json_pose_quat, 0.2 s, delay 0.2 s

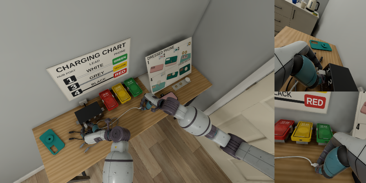R 748 -95 21, 14 36 -92, 94 -34 1, 0, tips 22 43 154, 25 68 156, 9 55 82. L 819 281 48, 84 4 -55, 14 -98 13, 5, tips 21 -41 153, 24 -77 155, 9 -54 89. Base. Camera 481 244 926, 36 -36 -86, -58 -81 9
{"right": {"position": [0.748, -0.095, 0.021], "rotation": [0.109, -0.802, -0.565, -0.162], "gripper": 0.000, "thumb": [0.022, 0.043, 0.154], "index": [0.025, 0.068, 0.156], "middle": [0.009, 0.055, 0.082]}, "left": {"position": [0.819, 0.281, 0.048], "rotation": [0.025, 0.875, 0.094, 0.475], "gripper": 0.005, "thumb": [0.021, -0.041, 0.153], "index": [0.024, -0.077, 0.155], "middle": [0.009, -0.054, 0.089]}, "base": [0.000, 0.000, 0.000]}

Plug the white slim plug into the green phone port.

{"right": {"position": [0.749, -0.095, 0.043], "rotation": [0.112, -0.793, -0.575, -0.166], "thumb": [0.023, 0.053, 0.151], "index": [0.026, 0.059, 0.152], "middle": [0.009, 0.056, 0.079]}, "left": {"position": [0.810, 0.280, 0.065], "gripper": 0.011, "thumb": [0.022, -0.036, 0.153], "index": [0.023, -0.081, 0.154], "middle": [0.009, -0.054, 0.092]}}
